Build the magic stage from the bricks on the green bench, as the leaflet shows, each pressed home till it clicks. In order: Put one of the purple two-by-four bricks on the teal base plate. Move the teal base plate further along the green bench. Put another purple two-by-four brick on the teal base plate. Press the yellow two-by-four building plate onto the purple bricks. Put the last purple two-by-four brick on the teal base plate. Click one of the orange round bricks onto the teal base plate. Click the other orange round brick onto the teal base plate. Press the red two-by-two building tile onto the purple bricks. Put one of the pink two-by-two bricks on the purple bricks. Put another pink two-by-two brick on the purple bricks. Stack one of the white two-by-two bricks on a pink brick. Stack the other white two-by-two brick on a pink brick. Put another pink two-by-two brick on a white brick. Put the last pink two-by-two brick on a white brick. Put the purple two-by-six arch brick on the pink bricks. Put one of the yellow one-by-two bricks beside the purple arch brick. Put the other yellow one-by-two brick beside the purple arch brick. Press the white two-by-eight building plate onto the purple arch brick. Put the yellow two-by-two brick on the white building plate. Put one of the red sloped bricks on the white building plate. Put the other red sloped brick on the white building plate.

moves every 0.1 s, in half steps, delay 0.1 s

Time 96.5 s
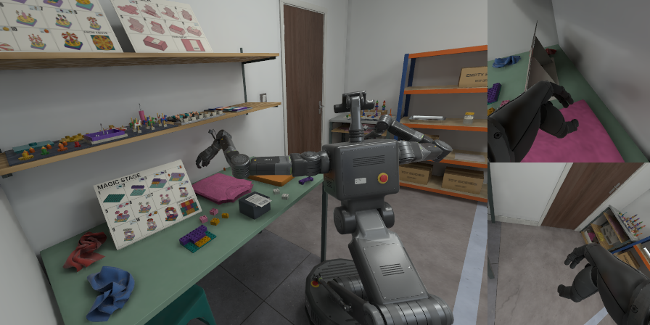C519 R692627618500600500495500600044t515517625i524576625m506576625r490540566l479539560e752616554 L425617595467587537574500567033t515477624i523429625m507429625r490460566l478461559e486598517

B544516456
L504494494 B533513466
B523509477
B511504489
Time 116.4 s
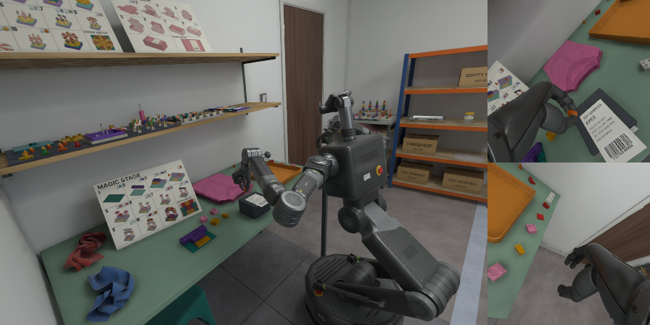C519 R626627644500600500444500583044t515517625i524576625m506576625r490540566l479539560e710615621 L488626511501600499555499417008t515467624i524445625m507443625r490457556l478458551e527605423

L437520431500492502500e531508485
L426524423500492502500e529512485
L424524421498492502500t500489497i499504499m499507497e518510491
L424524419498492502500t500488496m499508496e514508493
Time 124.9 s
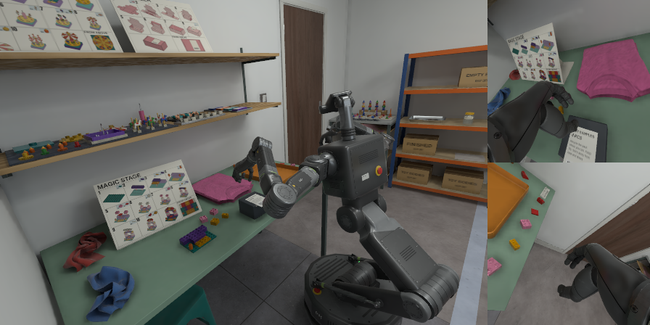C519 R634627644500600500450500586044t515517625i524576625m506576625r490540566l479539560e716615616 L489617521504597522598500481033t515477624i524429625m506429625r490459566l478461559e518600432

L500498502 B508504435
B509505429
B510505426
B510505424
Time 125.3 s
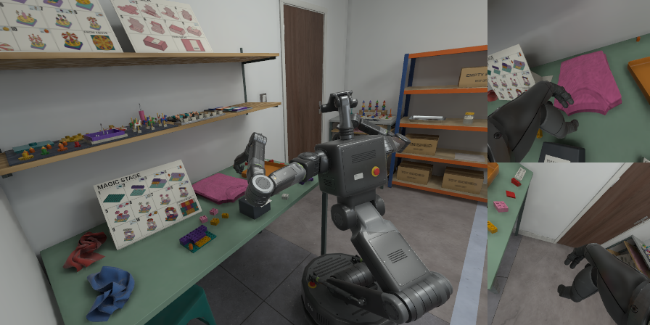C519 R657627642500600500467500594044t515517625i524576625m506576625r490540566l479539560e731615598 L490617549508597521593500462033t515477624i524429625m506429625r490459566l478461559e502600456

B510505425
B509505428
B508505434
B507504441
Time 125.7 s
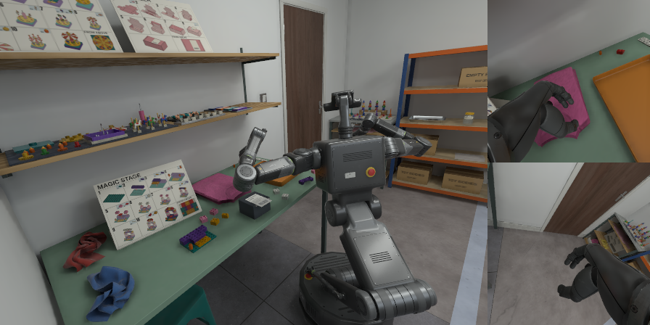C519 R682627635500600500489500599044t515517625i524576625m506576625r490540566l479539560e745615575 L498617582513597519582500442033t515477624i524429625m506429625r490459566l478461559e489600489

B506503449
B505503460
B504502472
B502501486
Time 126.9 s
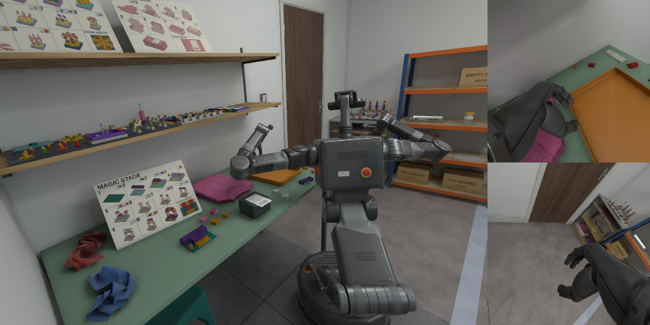C519 R700627625500600500507500600044t515517625i524576625m506576625r490540566l479539560e751615555 L509618608516597517572500431033t515477624i524429625m506429625r490459566l478461559e484600516

L452528578500466500500
L446532587500462500500
L446532589500462500500
L444532591500460502500
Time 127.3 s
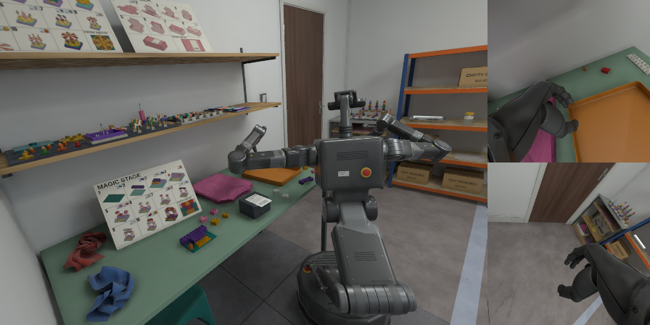C519 R700627625500600500507500600044t515517625i524576625m506576625r490540566l479539560e751615555 L499623623512597519586499449033t515477624i524429625m506429625r490459566l478461559e482597530

L444532591500460502500
L444532591500460502500
L442532591502460502500
L444532591502460502500
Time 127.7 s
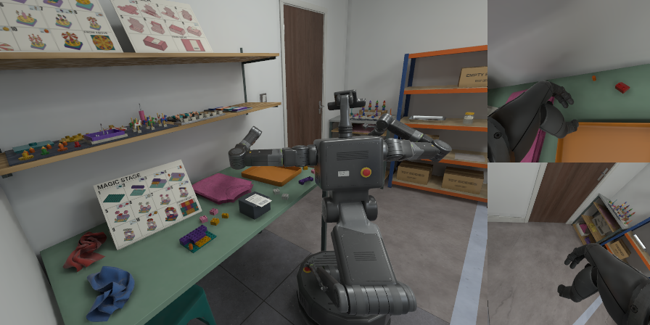C519 R700627625500600500507500600044t515517625i524576625m506576625r490540566l479539560e751615555 L488630642506598521596499474033t515477624i524429625m506429625r490459566l478461559e482599550

L444530591502460502500e527514603
L444530589500460502500
L444528589500460502500
L446530589500462500500
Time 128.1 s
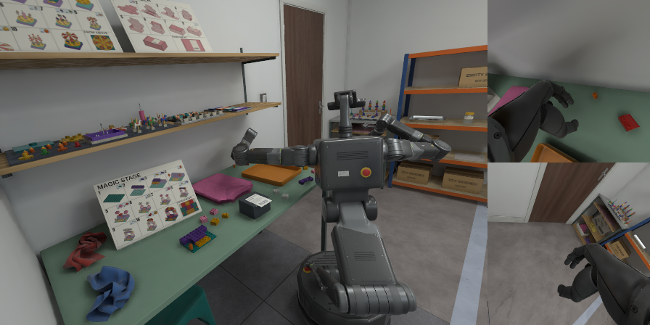C519 R700627625500600500507500600044t515517625i524576625m506576625r490540566l479539560e751616555 L476637660500598522600500501033t515477624i524429625m506429625r490459566l478461559e487602570

L450528584502464502500
L459530566502468502500
L470532547502474502500
L483530525502484502500
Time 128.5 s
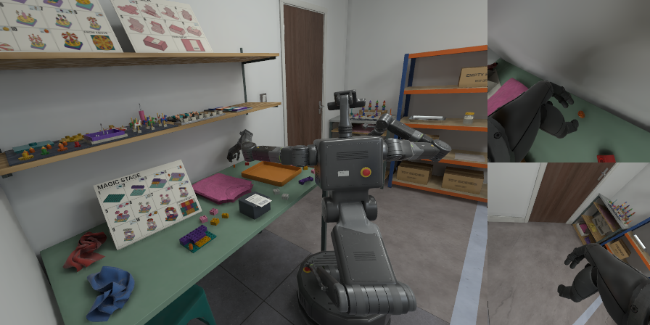C519 R700627625500600500507500600044t515517625i524576625m506576625r490540566l479539560e752615555 L467644676495598521597499524033t515477624i524429625m506429625r490459566l478461559e499604591

L494524508502492502500
L498514500
L500504498
hold
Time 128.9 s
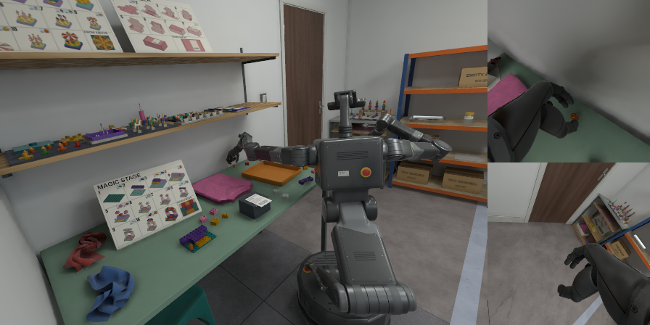C519 R700627625500600500507500600044t515517625i524576625m506576625r490540566l479539560e752615555 L465649678494597521596500529033t515477624i524429625m506429625r490459566l478461559e504606596

hold
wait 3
L502496496
hold
hold
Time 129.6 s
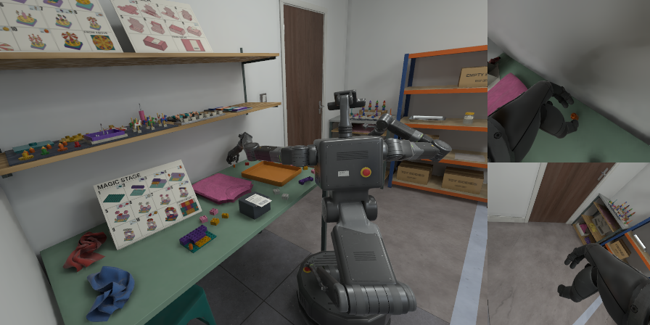C519 R700627625500600500507500600044t515517625i524576625m506576625r490540566l479539560e752615555 L465649678493597521596500529033t515477624i524429625m506429625r490459566l478461559e504606596

hold
L502506498t500495500i500505500m500505500
L502518498
L502524498i500505500m500505500
L500522498t500496500i500505500m500505500
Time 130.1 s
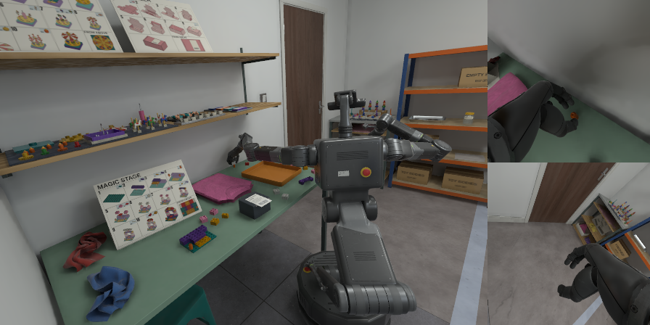C519 R700627625500600500507500600044t515517625i524576625m506576625r490540566l479539560e752615555 L465651678493597521596500529026t515474624i524433625m506433625r490459566l478461559e503607596

L500516498i500505500m500505500
L500508498t500496500i500506500m500505500
L502502498t500496500i500506500m500505500
Lt500496500i500506500m500505500
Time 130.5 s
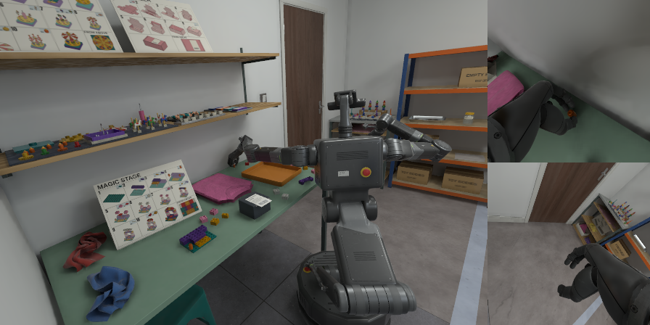C519 R700627625500600500507500600044t515517625i524576625m506576625r490540566l479539560e752615555 L465655678494597521596500529016t515470624i524439626m506439625r490459566l478461559e504609596

Lt500496500i500506500m500505500
Lt500501500i500506500m500500499
Lt500497499i500502499m500502499
Lt501491497i499503498m500504498r500500498l501500499
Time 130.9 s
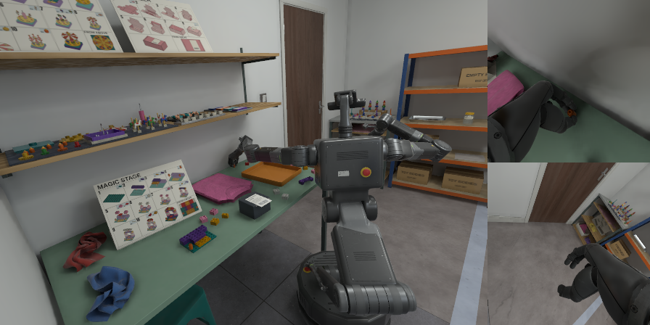C519 R700627625500600500507500600044t515517625i524576625m506576625r490540566l479539560e752615555 L465655678494597522596500529010t515468625i524445626m506442626r490459566l478461559e504609596

Lt501487497i499503498m500506498r500500497l501500497
Lt501489497
Li499504498r500500497l501500497
L500486496r500500497
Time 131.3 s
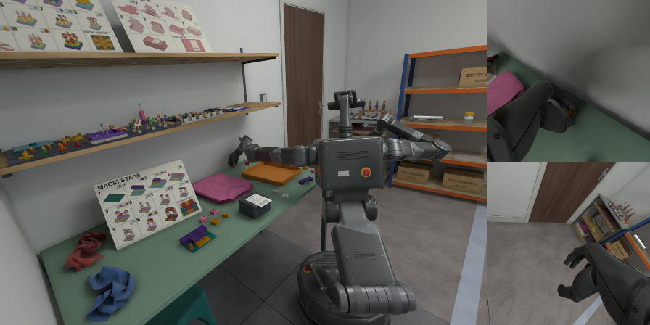C519 R700627625500600500507500600044t515517625i524576625m506576625r490540566l479539560e752615555 L465655678494597521596500529008t515466624i524445625m506442626r490459564l479461557e504609596

L500466496500504500500l500500498e494482494
L495452486500514500500r500500497l500500498e475476475
L491454468500526500500
L486462451500534502500r500499497l500499498
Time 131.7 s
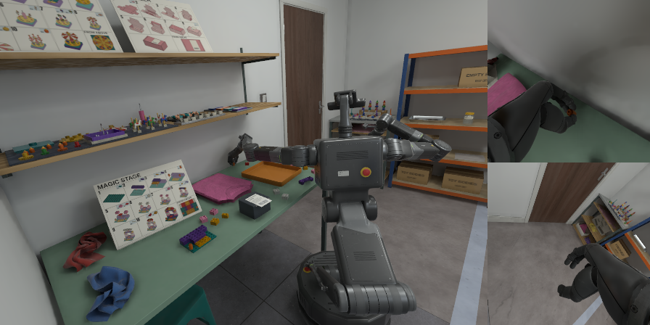C519 R700627625500600500507500600044t515517625i524576625m506576625r490540566l479539560e752615555 L465650677494597522597500525007t515466624i524445625m506442626r490460561l479460554e502606594

L485470443500538502500
L485476441500538500500t501489497i498506499m500507497r500499498l500499498
L483480443498538500500t501488496i498506498r500499498
L483480443498536500500l500499499
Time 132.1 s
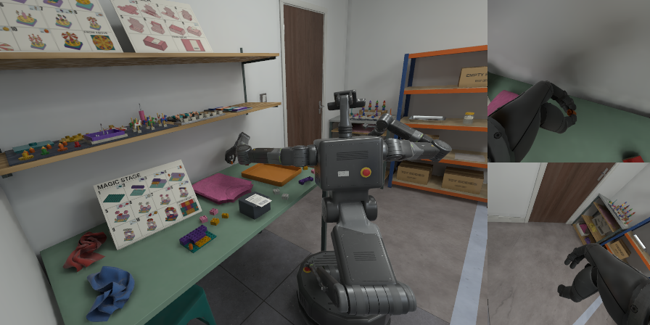C519 R700627625500600500507500600044t515517625i524576625m506576625r490540566l479539560e752615555 L462644667498597522600501501007t515466624i524445625m506442626r490459558l479459552e490604576

L483480441500536500500r499499499
L483478441500538500500t501490497i499505498m499507497r499499499
L483480441498538500500t501491497i499504498m499506497
L485480441498538500500
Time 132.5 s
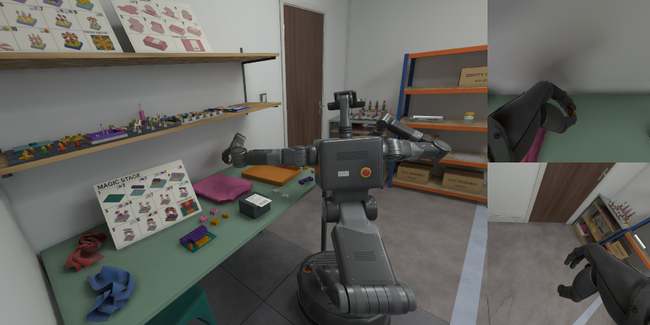C519 R700627625500600500507500600044t515517625i524576625m506576625r490540566l479539560e752616555 L459640655504598521597502475007t515466624i524445625m507442626r490458556l478459551e483602559

L485478441500538500500i499504499
L485478443500536500500
L485480445500534500500
L486482451498530502500
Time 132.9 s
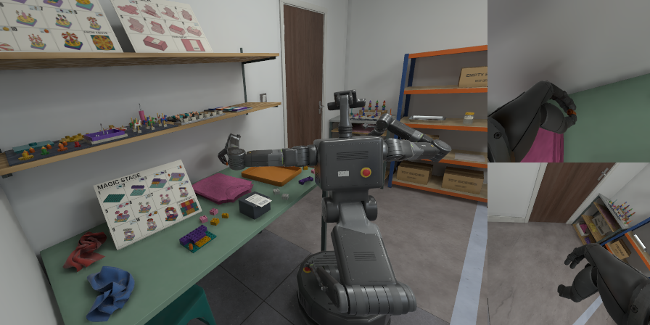C519 R700627625500600500507500600044t515517625i524576625m506576625r490540566l479539560e751616555 L456637644508598519587502451007t516466624i524445625m506442625r490457556l478458551e481598543

L488486460498526502500
L495490476500516500500
L497494488
L502496496500502500500
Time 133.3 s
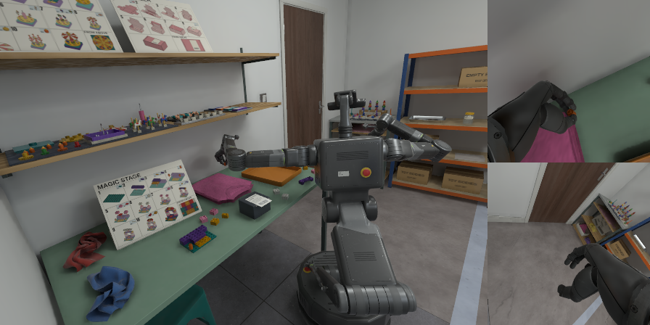C519 R700627625500600500507500600044t515517625i524576625m506576625r490540566l479539560e751616555 L453635636510598516577502436007t516466624i524445626m506442625r490457556l478458551e481596534

Lt499491498
hold
hold
B494498508
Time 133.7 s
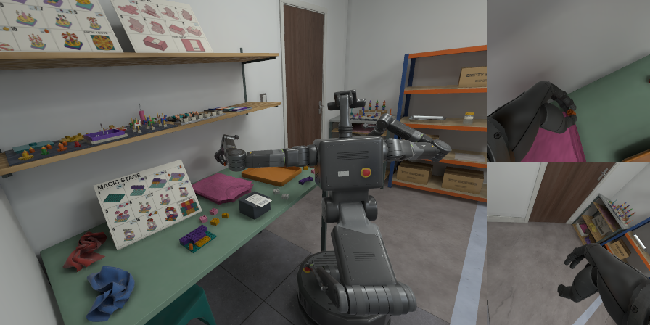C519 R700627625500600500507500600044t515517625i524576625m506576625r490540566l479539560e751616555 L453634635511598516577502436008t515466624i524445625m506442625r490457556l478458551e481596534

B483494523
Lt500490497 B471490539
B461486552
B454482561
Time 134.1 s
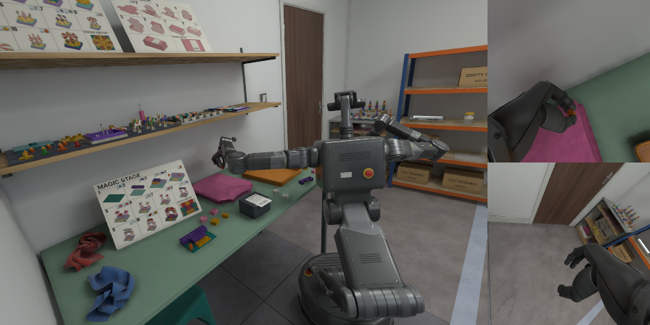C519 R695627624500600500501500600044t515517625i524576625m506576625r490540566l479539560e751615556 L448635619510598516581502441008t515466624i524445625m506442625r490457556l478458551e482596518

Lt501489496i499505498 B450480568
Lm500506497 B450480569
Lm500507497 B451481567
B455482561
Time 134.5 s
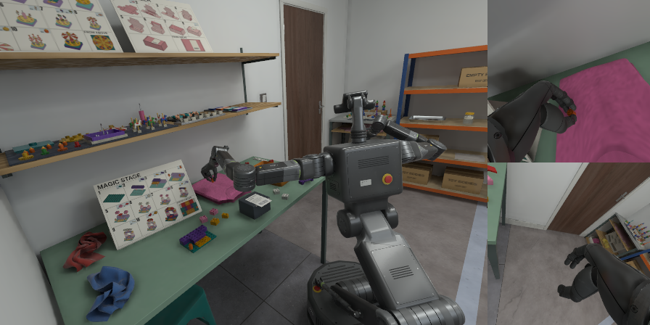C519 R681627615500600500481500598044t515517625i524576625m506576625r490540566l479539560e748615560 L439634561506598519591502458007t515466624i524446625m506442625r490457556l478458551e492596471

B463486551
B473490538
B484494522
hold
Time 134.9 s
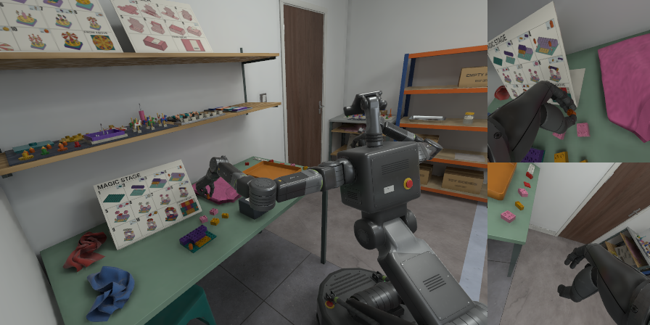C519 R671626606500600501466499594044t515517625i524576625m506576625r490540566l479539560e745616564 L441634515503598520596503473007t515466624i524446625m506442625r490457556l478458551e507596435

hold
hold
hold
L502494496
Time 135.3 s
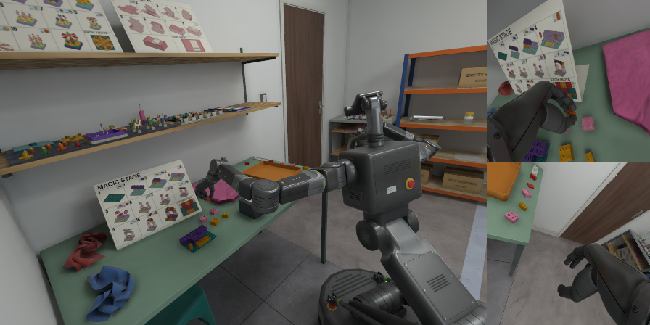C519 R669627607500600500465500594044t515517625i524576625m506576625r490540566l479539560e745616564 L441635513503598519596502474007t515466624i524446625m506442625r490457556l478458551e509596432

hold
hold
hold
L505502482500512500500
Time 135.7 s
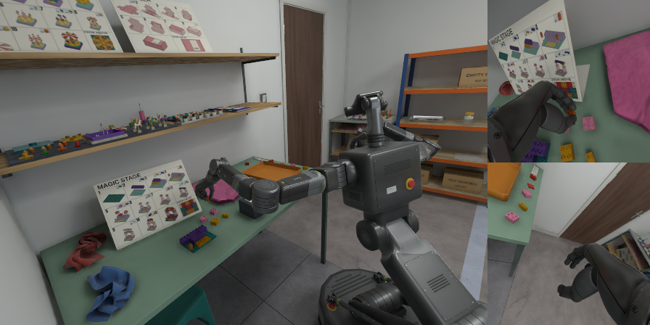C519 R669627606500600500465500594044t515517625i524576625m506576625r490540566l479539560e745616564 L441634512503598519596502474007t515466624i524446625m506442625r490457556l478458551e509596432

L508508462500524502500
L510510446500532502500
L511512443500534500500
L509512444500536500500
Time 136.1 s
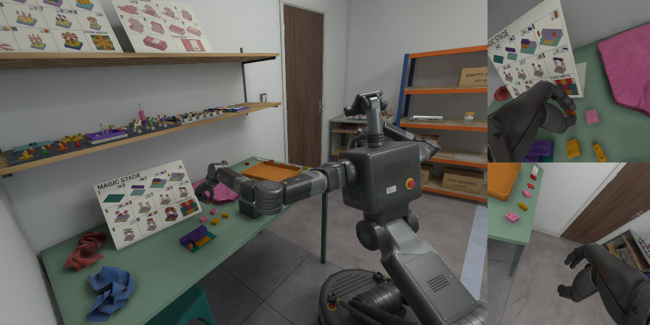C519 R669627606500600500465500594044t515517625i524576625m506576625r490540566l479539560e745616564 L442636506505598518592503461007t515466624i524446625m506442625r490457556l478458551e512595427

L510512446500536500500
L509512444498536502500
L511512443498536502500
L512512445500536502500
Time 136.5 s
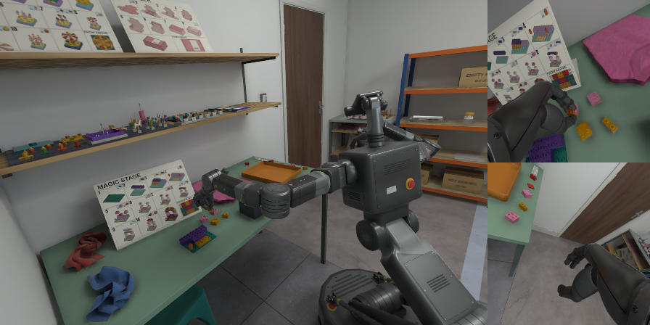C519 R669627606500600500465500594044t515517625i524576625m506576625r490540566l479539560e745616564 L443639495509598516580503440007t515466624i524446625m506442625r490457556l478458551e517595420

L510512446500538500500
L510514446498538500500
L512514445498538500500
L512514445498536502500
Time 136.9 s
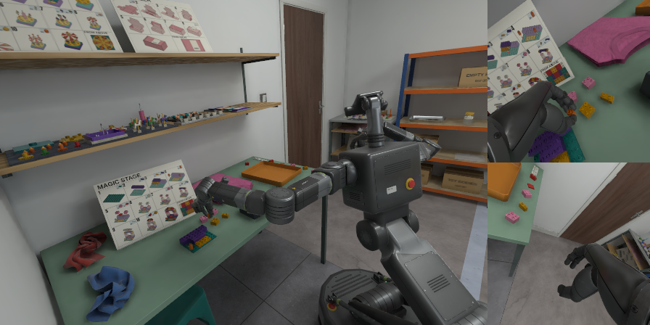C519 R669627606500600500465500594044t515517625i524576625m506576625r490540566l479539560e745616564 L445642484512598513562503421007t515466624i524446625m506442625r490457556l478458551e519598417

L512512445500536502500
L510516450498534500500
L508518458498532500500
L507524476498522500500
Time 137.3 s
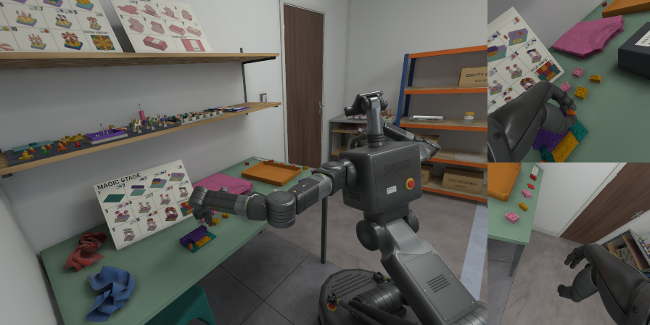C519 R669627606500600500465500594044t515517625i524576625m506576625r490540566l479539560e745616564 L447645473514599510541503409007t515466624i524446625m506442625r490457556l478458551e519601417

L504524490498512500500
L502514500
hold
hold
